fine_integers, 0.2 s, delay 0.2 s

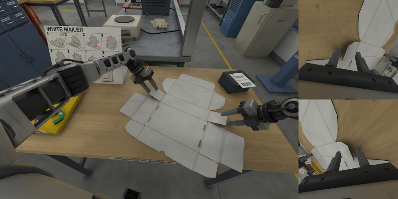R 492 -235 837, 23 53 -82, -33 -75 -58, 44. L 582 135 837, -4 -57 -82, -6 -82 57, 44. Base. Head 16 49. Camera 115 21 1299, 64 18 -75, 27 -96 0
49161,-23487,83658,-24819,5243,-1645,4409,58160,13454,83716,25292,-877,-231,4413,0,0,0,2707,8503

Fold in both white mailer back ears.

49389,-22581,83446,-24854,5244,-1609,4409,58066,12708,83479,25261,-872,-213,4413,-14,3,-4,2708,8497
